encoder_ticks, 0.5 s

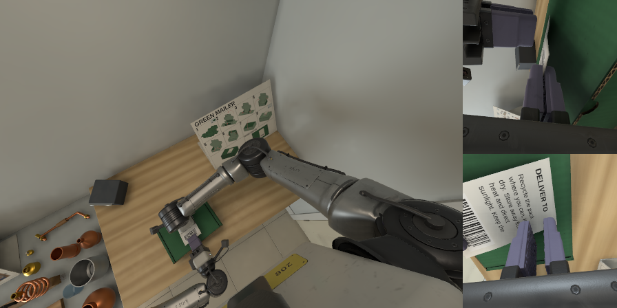R joints 50 -1 -101 88 48 -81 1, 314 124 902, 2 0 -100, 99 10 2, 12. L joints 11 34 -101 108 -67 -98 21, 225 140 897, 96 10 -25, -25 -2 -97, 0. Torso joints 612. Base. Head -31 69. Camera 208 -29 1655, 31 -19 -93, -52 -85 0
2615,2036,902,3050,2600,1123,2057,12,2176,2439,894,3277,1286,931,2283,0,612,0,0,2048,1691,2831

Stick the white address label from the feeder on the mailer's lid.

2590,1985,880,2948,2590,1173,2037,12,2167,2429,894,3239,1284,942,2310,0,612,0,0,2048,1691,2831
